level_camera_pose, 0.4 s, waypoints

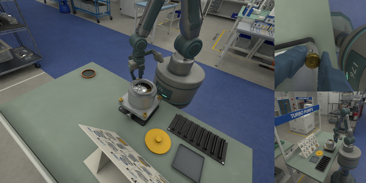R 64 509 653, 14 99 7, 89 -16 43, 24. Base. Camera 647, 7 69 72, 100 -10 0
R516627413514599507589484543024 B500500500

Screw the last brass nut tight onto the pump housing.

R516631412514599507589485543000
